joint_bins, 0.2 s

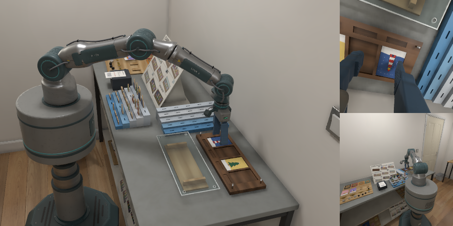R joints 18 66 52 4 64 -28, 731 -208 58, -1 7 -100, -15 99 7, 74. Torso joints 194. Base. Camera 330 -1513 974, 12 85 -52, 99 -12 3

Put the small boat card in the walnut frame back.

127 131 119 135 137 128 209 128 128 128 128
